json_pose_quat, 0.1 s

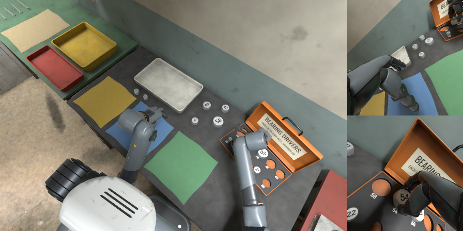R 662 -216 45, 0 0 -100, 94 -33 0, 43, tips 16 16 123, 26 75 125, 6 76 125, -14 43 56. L 421 200 173, 0 0 -100, -100 0 0, 96, tips 17 13 122, 29 -106 123, 6 -107 125, -18 -107 121. Base. Camera 133 -75 977, 40 26 -88, 54 -84 0
{"right": {"position": [0.662, -0.216, 0.045], "rotation": [0.002, 0.816, 0.578, 0.001], "gripper": 0.043, "thumb": [0.016, 0.016, 0.123], "index": [0.026, 0.075, 0.125], "middle": [0.006, 0.076, 0.125], "ring": [-0.014, 0.043, 0.056]}, "left": {"position": [0.421, 0.200, 0.173], "rotation": [0.000, 0.707, -0.707, 0.000], "gripper": 0.096, "thumb": [0.017, 0.013, 0.122], "index": [0.029, -0.106, 0.123], "middle": [0.006, -0.107, 0.125], "ring": [-0.018, -0.107, 0.121]}, "base": [0.000, 0.000, 0.000]}

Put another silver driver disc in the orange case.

{"right": {"position": [0.661, -0.217, 0.043], "gripper": 0.028, "thumb": [0.018, 0.038, 0.119], "index": [0.025, 0.065, 0.123], "middle": [0.006, 0.065, 0.122], "ring": [-0.013, 0.043, 0.056]}}
